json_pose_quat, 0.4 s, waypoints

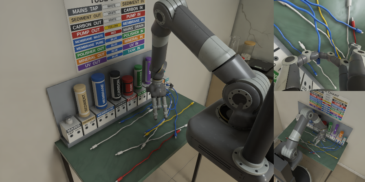R 547 -83 954, -5 3 -100, -89 46 5, 0, tips 0 -13 159, 30 101 174, 0 7 159, -30 94 177. Base. Camera -140 623 1715, 65 -53 -55, -63 -78 0
{"arm": {"position": [0.547, -0.083, 0.954], "rotation": [0.013, 0.521, -0.853, -0.024], "gripper": 0.000, "thumb": [0.000, -0.013, 0.159], "index": [0.030, 0.101, 0.174], "middle": [0.000, 0.007, 0.159], "ring": [-0.030, 0.094, 0.177]}, "base": [0.000, 0.000, 0.000]}

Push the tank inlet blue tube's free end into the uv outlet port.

{"arm": {"position": [0.575, -0.154, 0.972], "rotation": [-0.024, 0.292, -0.956, 0.019], "thumb": [0.000, 0.004, 0.147], "index": [0.030, 0.100, 0.174], "middle": [0.000, -0.017, 0.143], "ring": [-0.030, 0.094, 0.176]}}
